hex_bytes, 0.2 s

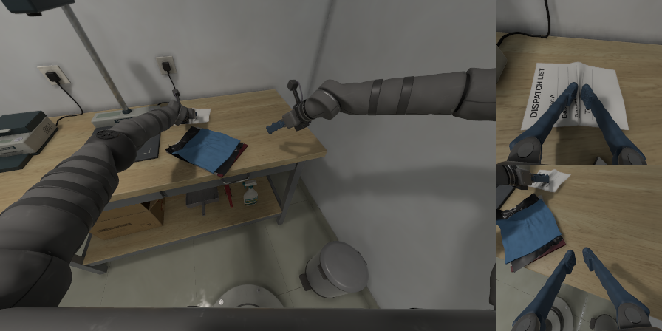R 97 398 556, -45 72 52, 76 0 66, 15. L -308 506 822, -6 55 83, 100 0 7, 8. Camera 525, 0 74 67, 100 0 0

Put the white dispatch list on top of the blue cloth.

800800800800800800E017FB8077EF80A80C7FEFA3
